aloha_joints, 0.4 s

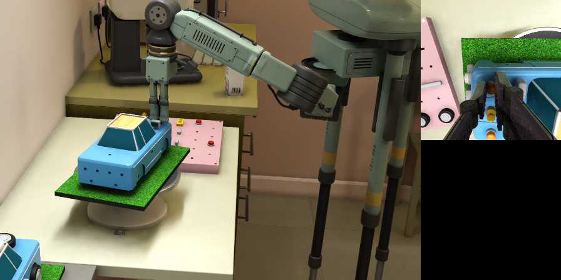R joints -60 110 68 85 -110 -112 -1, 714 124 1070, 0 0 -100, 53 85 0, 10. Torso joints 613. Base. Camera 1088 1668 1662, -29 -88 -38, -96 29 5
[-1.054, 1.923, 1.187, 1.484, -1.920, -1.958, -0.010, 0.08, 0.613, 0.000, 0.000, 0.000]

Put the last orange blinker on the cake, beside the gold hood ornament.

[-1.060, 1.902, 1.195, 1.511, -1.907, -1.943, -0.018, 0.00, 0.613, 0.000, 0.000, 0.000]
